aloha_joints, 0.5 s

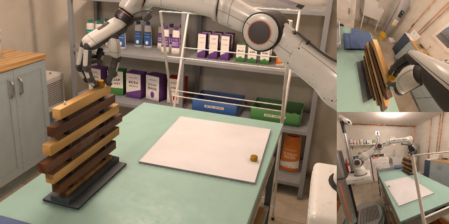R joints 12 51 35 6 86 -83, 840 -44 311, 0 1 -100, 75 67 1, 26, tips 21 43 177, 34 90 178, 9 90 178, -14 57 93, -31 56 84. Torso joints 575. Base. Camera 221 1047 664, 32 -88 -34, -94 -35 2
[0.215, 0.897, 0.606, 0.108, 1.502, -1.446, 0.19, 0.021, 0.043, 0.177, 0.034, 0.090, 0.178, 0.009, 0.090, 0.178, -0.014, 0.057, 0.093, -0.031, 0.056, 0.084, 0.575, 0.000, 0.000, 0.000]

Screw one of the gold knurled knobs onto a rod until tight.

[0.212, 0.890, 0.617, 0.104, 1.487, -1.423, 0.03, 0.022, 0.049, 0.176, 0.034, 0.084, 0.178, 0.008, 0.086, 0.177, -0.014, 0.058, 0.093, -0.030, 0.056, 0.084, 0.575, 0.000, 0.000, 0.000]
